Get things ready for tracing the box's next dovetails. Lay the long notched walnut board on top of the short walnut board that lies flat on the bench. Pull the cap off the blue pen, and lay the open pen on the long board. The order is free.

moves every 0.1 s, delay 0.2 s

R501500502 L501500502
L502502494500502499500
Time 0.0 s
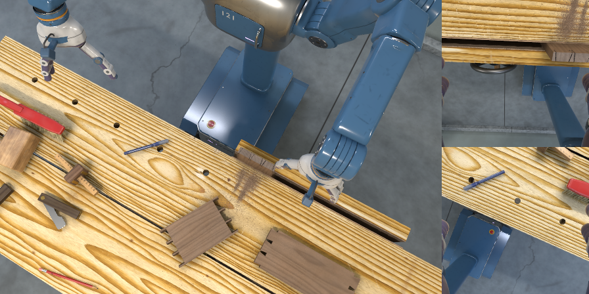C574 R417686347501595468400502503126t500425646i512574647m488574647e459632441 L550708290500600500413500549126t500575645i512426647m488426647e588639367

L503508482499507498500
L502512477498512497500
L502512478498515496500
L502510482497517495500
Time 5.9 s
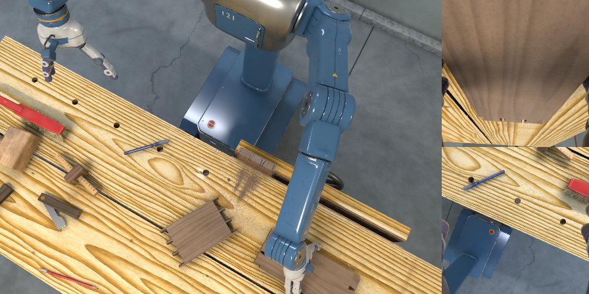C574 R417686347501595468400502503126t500425646i512574647m488574647e459632441 L557755236539589476549502587126t500575645i512426646m488426647e559679329

Lt500495500i500505500m500505500
Li500505500
Lt500495500i500505500m500505500
Lt500496500i500505500m500504500
Lt500496500i500505500m500505500
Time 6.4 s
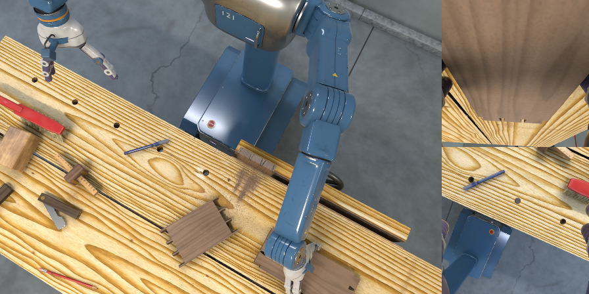C574 R417686347501595468400502503126t500425646i512574647m488574647e459632441 L557755236539589476549502587120t500569646i512431647m488432647e559679329

Li500505500m500504500
Li500505500m500504500
Lt500502500i500505500m500504500
Li500505500m500504500
Lt500500501i500501500m500499500
L505505511t500485503i500510502m500509502
Lt500472503i500520503m500519502
Lt500465501i500528502m500527502
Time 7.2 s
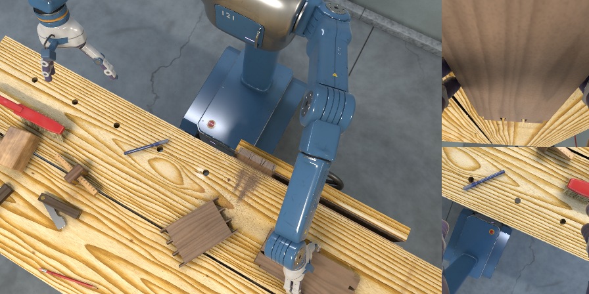C574 R417686347501595468400502503126t500425646i512574647m488574647e459632441 L557755236539589475549503587112t500567646i512438646m488438647e559679329

hold
Li500529501m500528501
hold
Lt500467501m500528501
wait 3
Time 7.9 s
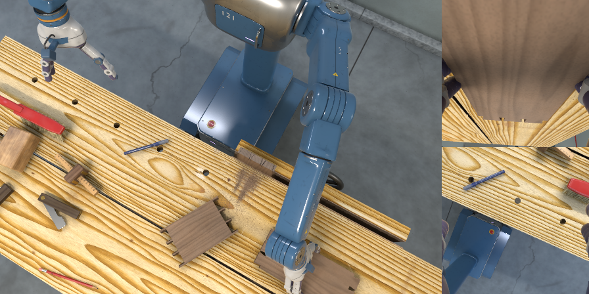C574 R417686347501595468400502503126t500425646i512574647m488574647e459632441 L557755236538589475549503587108t500565646i512439646m488439647e559679329

hold
L505506512
hold
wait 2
L503495512
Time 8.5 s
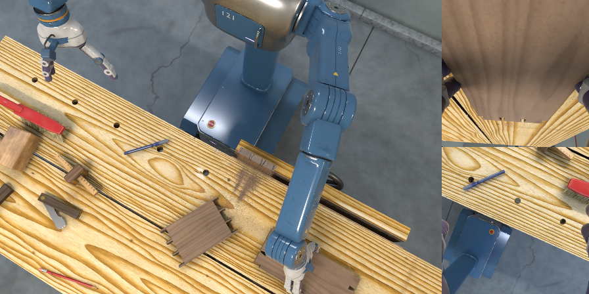C574 R417686347501595468400502503126t500425646i512574647m488574647e459632441 L557755236538589475549503587108t500564646i512439646m488438647e559678330

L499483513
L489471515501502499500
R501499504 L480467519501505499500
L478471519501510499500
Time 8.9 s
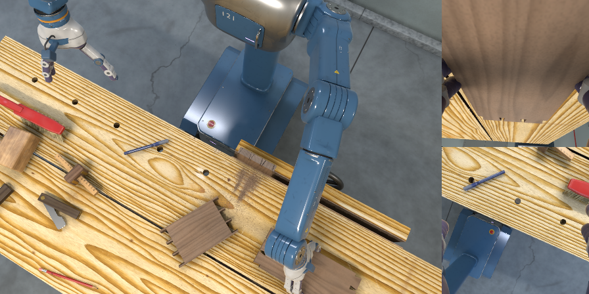C574 R417686347501595468400502503126t500425646i512574647m488574647e459633441 L555748237538589475550503586108t500564646i512439647m488439647e559674332

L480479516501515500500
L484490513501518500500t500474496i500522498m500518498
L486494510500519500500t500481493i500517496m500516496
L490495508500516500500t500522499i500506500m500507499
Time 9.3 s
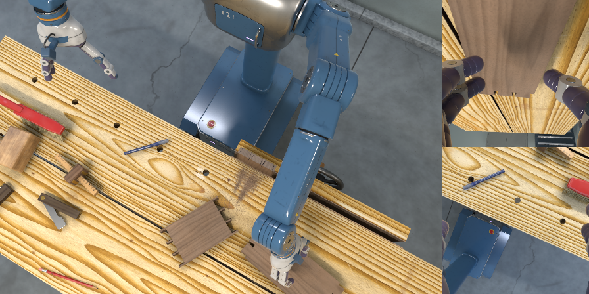C574 R417686348501595468400502503126t500425646i512574647m488574647e459632442 L544738242533589468566503575048t500531647i512466647m488466648e557665338

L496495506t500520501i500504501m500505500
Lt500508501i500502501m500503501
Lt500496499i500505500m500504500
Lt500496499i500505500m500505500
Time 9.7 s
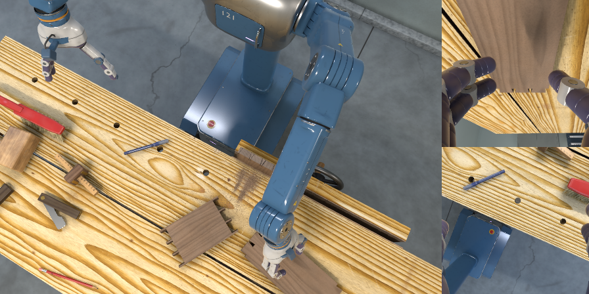C574 R417686347501595468400502503126t500425646i512574647m488574647e459632441 L541737243528589463576503565050t500543646i512475647m488475646e557661341

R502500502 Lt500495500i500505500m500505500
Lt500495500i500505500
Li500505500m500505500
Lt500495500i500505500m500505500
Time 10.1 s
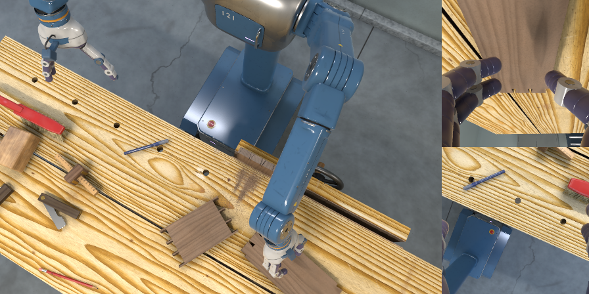C574 R417686347501595468400502503126t500425646i512574647m488574647e459632442 L541737243528589464576503565037t500535645i512480647m488480646e557661341

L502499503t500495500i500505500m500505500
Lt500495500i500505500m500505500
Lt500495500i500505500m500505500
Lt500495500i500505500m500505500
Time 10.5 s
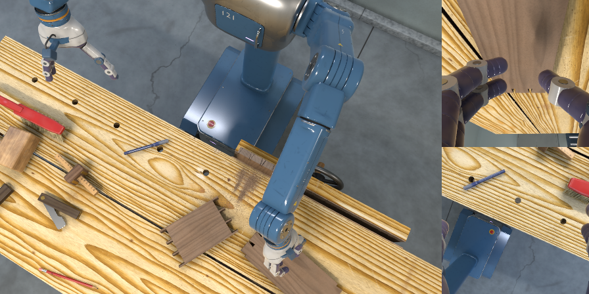C574 R417686347501595468400502503126t500425646i512574647m488574647e459632442 L541737243528589464576503565026t500529645i512486647m488486646e557661341

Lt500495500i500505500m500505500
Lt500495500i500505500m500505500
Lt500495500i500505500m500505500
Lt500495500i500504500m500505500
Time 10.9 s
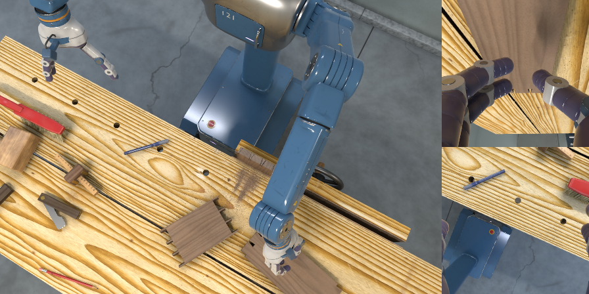C574 R417686347501595468400502503126t500425646i512574647m488574647e459632442 L541737243528589464576503565015t500523645i512492647m488491647e557661341

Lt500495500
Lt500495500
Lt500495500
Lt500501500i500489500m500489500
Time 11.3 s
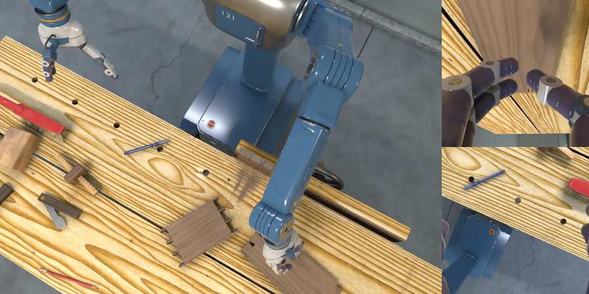C574 R417686347501595468400502503126t500425646i512574647m488574647e459632442 L541737243528589464576503565005t500517645i512495647m488496647e557661341

Lt500514500i500478500m500478500
Lt500526500i500466500m500465500
Lt500534500i500460500m500460500
Lt500536500i500462500m500462500
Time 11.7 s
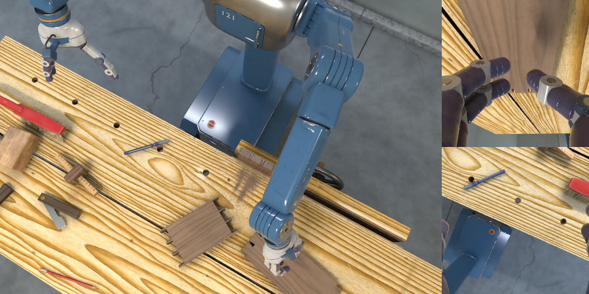C574 R417686347501595468400502503126t500425646i512574647m488574647e459632442 L541737243528589464576503565033t500528646i512477647m488478647e557661341

Lt500537499i500462499m500462499
Lt500525499
Lm500485499
Li500495499m500494499
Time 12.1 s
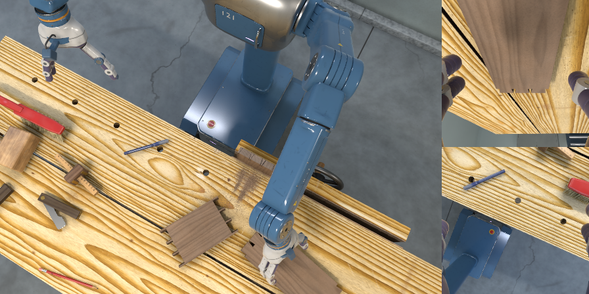C574 R417686347501595468400502503126t500425646i512574647m488574647e459632442 L541737243528589464576503565122t500571646i512431647m488432647e557661341

hold
L505503501500499500500t500501500
L509512496500496500500i500499500
L511520492500493500500
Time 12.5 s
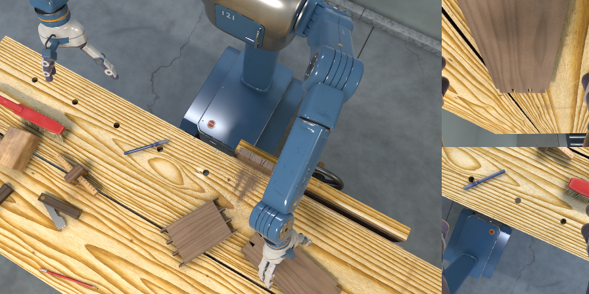C574 R417686347501595468400502503126t500425646i512574647m488574647e459632442 L541737243528589464576503565126t500575645i512427647m488426646e557661340

L512522491500492499500
L511521493500492499500
L510518497500494499500
L508513500500496500500
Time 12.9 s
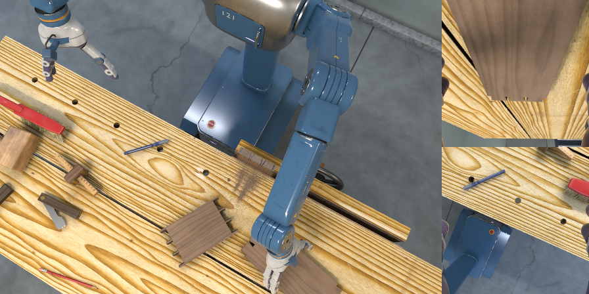C574 R417686347501595468400502503126t500425646i512574647m488574647e459632442 L545746238532589468569502573126t500576645i512426647m488426646e556670335

R501499503
hold
hold
L504501507501500499500
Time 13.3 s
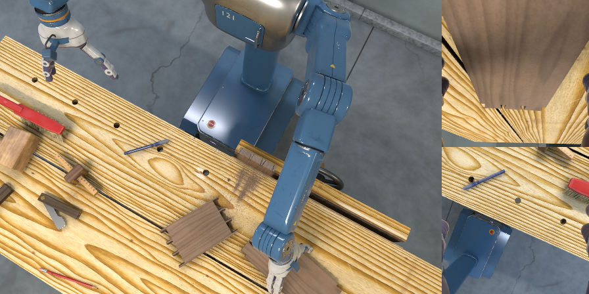C574 R417686347501595468400502503126t500425646i512574647m488574647e459632442 L546749236532589468566502575126t500576645i512426647m488426646e556673333

L504502507
hold
L504504507
L504505507
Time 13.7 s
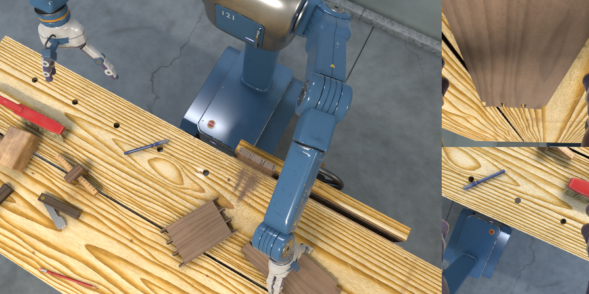C574 R417686347501595468400502503126t500425646i512574647m488574647e459632442 L546749236533589469566502575126t500576645i512426647m488426646e556674333

L504507508
L504508508
L504508507
L504508506
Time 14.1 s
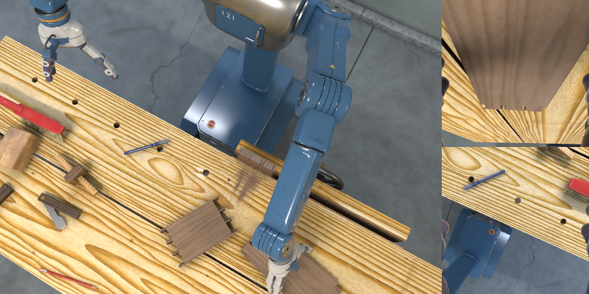C574 R417686347501595468400502503126t500425646i512574647m488574647e459632442 L546751237533589469566502575126t500576645i512426647m488426646e556674332

L504508506
L503508507
L503507507
L504507506
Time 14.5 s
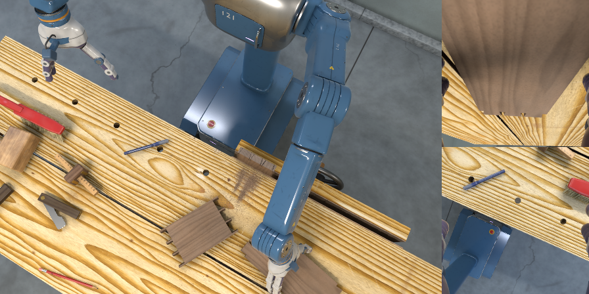C574 R417686347501595468400502503126t500425646i512574647m488574647e459632442 L546753236533589469566502575126t500576645i512426647m488426646e556675332

L504507506
L504507507
L504507507
L504507507
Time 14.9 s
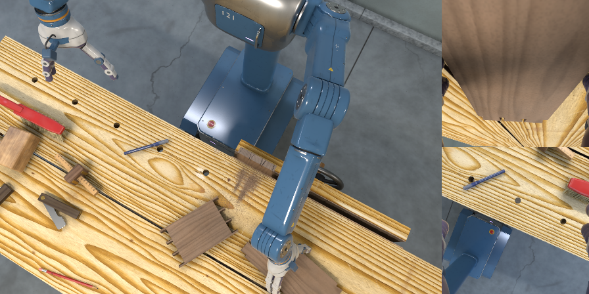C574 R417686347501595468400502503126t500425646i512574647m488574647e459632442 L546756236533589469566502575126t500576645i512426647m488426646e555676332

L504507507
R501501501 L504501507
R501501501 L504501507501500499500t500499500
hold
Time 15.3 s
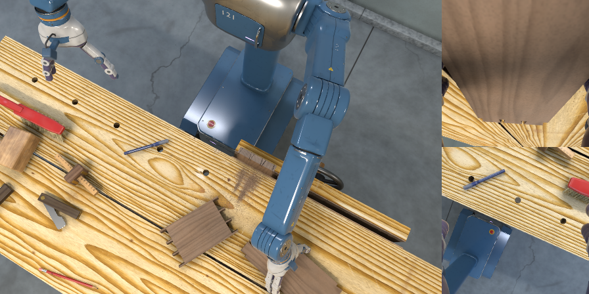C574 R417687348501595468400502503126t500425646i512574647m488574647e459632442 L546756236532589468566503575126t500576645i512426647m488426646e555676331

hold
hold
hold
Lt500495500i500505500m500505500
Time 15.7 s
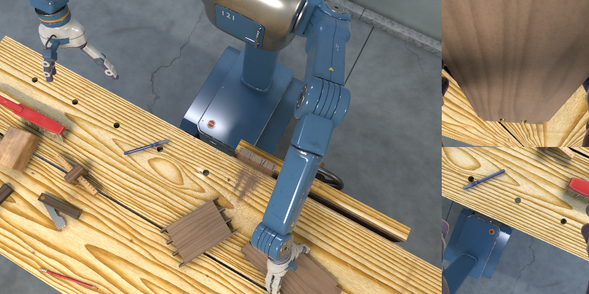C574 R417687347501595468400502503126t500425646i512574647m488574647e459632442 L546756236532589468567503575126t500575645i512426647m488426646e555676332

hold
Lt500495500i500505500m500505500
Lt500496500m500505500
Lt500496500i500501501m500505500
Lt500496500m500505500
Lt500495501m500504500
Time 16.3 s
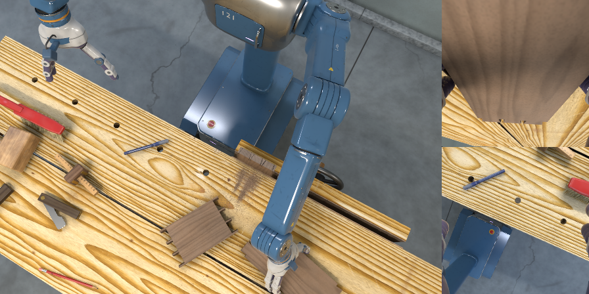C574 R417687347501595468400502503126t500425646i512574647m488574647e459632442 L546756237533589469567502575122t500570645i512427645m488434647e555676332

L503501505m500499500
Lm500499500
Lt500500501m500502500
Lt500488503i500512504m500512502
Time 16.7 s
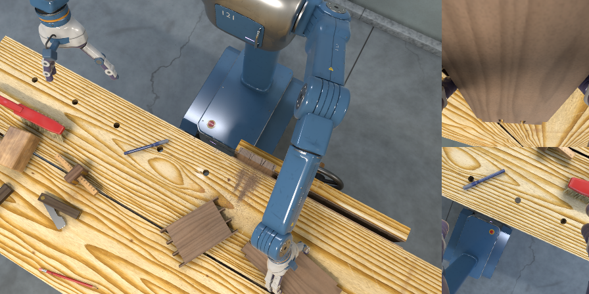C574 R417687348501595468400502503126t500425646i512574647m488574647e459632442 L546756237533589469566502575119t500567645i512426646m488435646e555676332

Lt500475503i500522505m500521502
Lt500466502i500529506m500527502
Li500529506
Li500529505m500527501
Lm500530502
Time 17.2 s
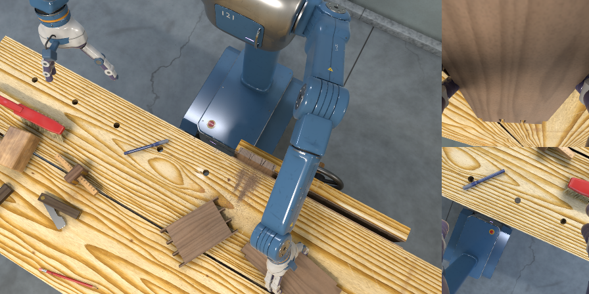C574 R417687347501595468400502503126t500425646i512574647m488574647e459632442 L546756237533589469566502575113t500563647i512429647m488437646e555676332

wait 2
L504491507
L501479508
L493465512499503500500m500534502
L484458515499507501500t500470500i500519503m500535501
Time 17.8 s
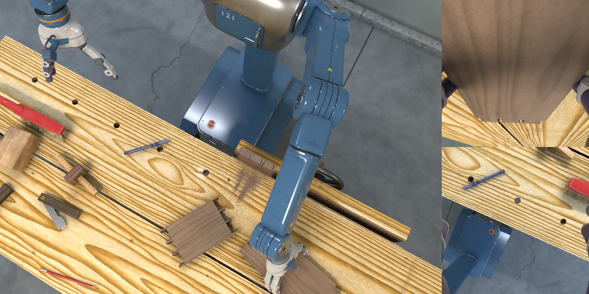C574 R417687347501595468400502503126t500425646i512574647m488574647e459632442 L546754236533589470566501575109t500561647i512434648m488435646e555674332

L481465516500513500500
L483478513500517500500
L486488511500518499500
L488489509500519500500
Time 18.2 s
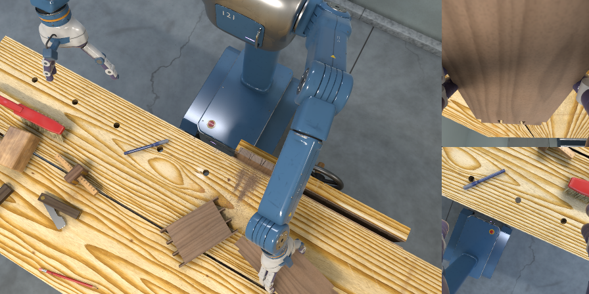C574 R417687348501595468400502503126t500425646i512574647m488574647e459632442 L538739240528589464576503565109t500562647i512436648m488437647e554665339

L488489510500519500500
L487489511500518500500i500517502m500533501
L486490511499518500500
L486492511500518501500
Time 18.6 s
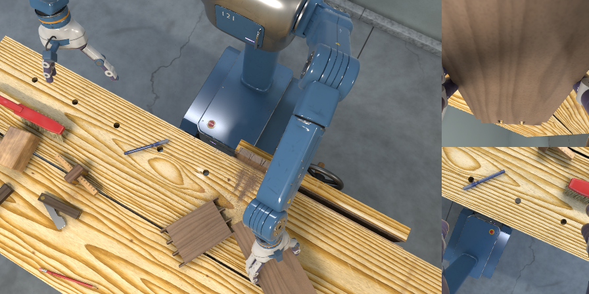C574 R417687347501595468400502503126t500425646i512574647m488574647e459632442 L531736243517589458591502541109t500562647i512436648m488437647e556658343

L486493510500519500500
L485493510500519500500
L485494510500519500500
L485494511500519501500
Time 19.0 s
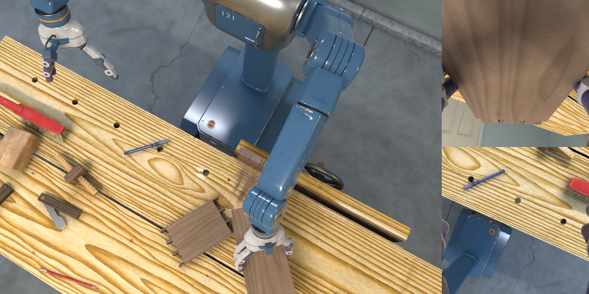C574 R417687347501595468400502503126t500425646i512574647m488574647e459632442 L524734246505589455599502514109t500562647i512436648m488437647e557654347

L485495511500519501500
L485496510500519500500
L486496509500518500500
L485497510500519501500
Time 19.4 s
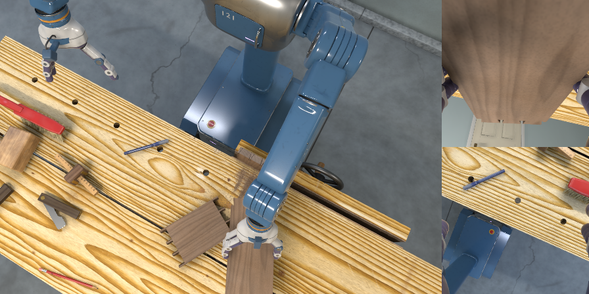C574 R417687347501595468400502503126t500425646i512574647m488574647e459632442 L516732249492589455599502486109t500562647i512436648m488437647e557652349

L485498510500519501500
L485499510500519500500t500468500i500515502m500534501
L485499510499519500500
L484500510499519500500
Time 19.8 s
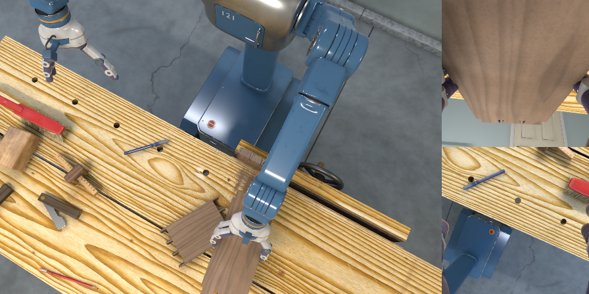C574 R417687347501595468400502503126t500425646i512574647m488574647e459632442 L509732252480589459591502460109t500562647i512436648m488437647e557652349

L485501510500519501500
L485502510500519501500
L486502509500519500500
L484504510500519500500
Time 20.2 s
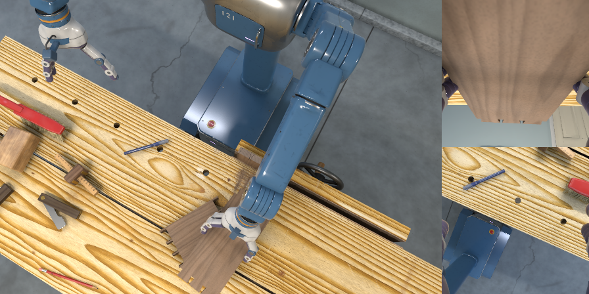C574 R417687347501595468400502503126t500425646i512574647m488574647e459632442 L501733255469589466576502435109t500562646i512436648m488437647e555653348

L480508512500518500500
L477513514500515501500
L478517513500509501500
L482521511
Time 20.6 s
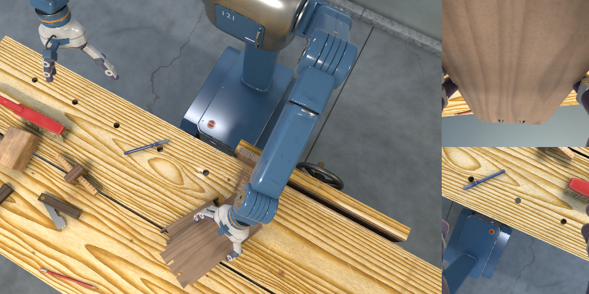C574 R417687347501595468400502503126t500425646i512574647m488574647e459632442 L493737258461589476556502417109t500562646i512436648m488437647e551657346

L489520508
L496517506
L500508504
L502501503
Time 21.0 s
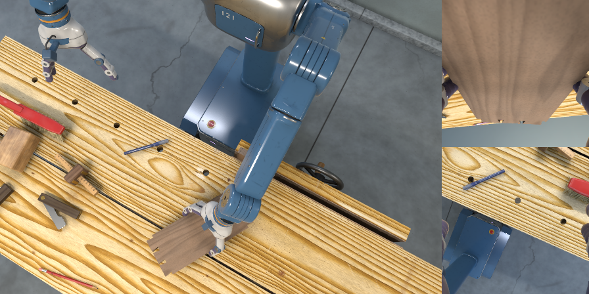C574 R417687347501595468400502503126t500425646i512574647m488574647e459632442 L485746261460589478552502415109t500562646i512436648m488437647e546661345

Li500514502m500535501
hold
hold
hold
L501497502
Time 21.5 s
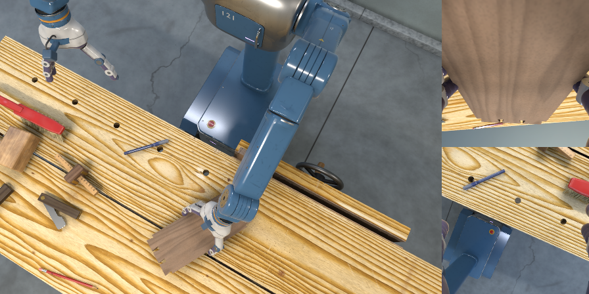C574 R417687347501595468400502503126t500425646i512574647m488574647e459632442 L485748262460589478552503415109t500562646i512436648m488437647e545661345

L501495501
hold
hold
hold
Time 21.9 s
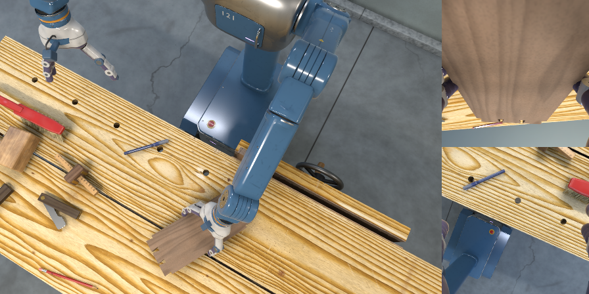C574 R417687347501595468400502503126t500425646i512574647m488574647e459632442 L485747261460589478552503415109t500562646i512436648m488437647e545661345

hold
L501500505499500499500
L500501506
L499502507499501499500
L500502505
L501504504i500513502m500536501
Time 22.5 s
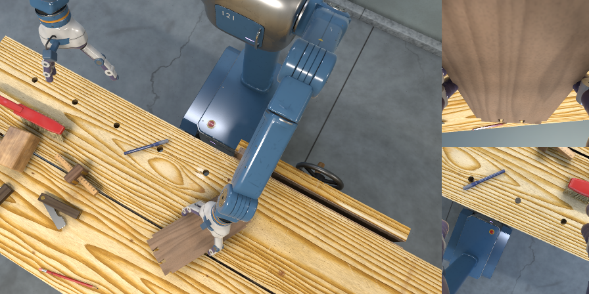C574 R417687347501595468400502503126t500425646i512574647m488574647e459632442 L485748262461589477552501415109t500562646i512436648m488437647e544661345

L502504503
L502504503
L501503503
R501500503 L502497504
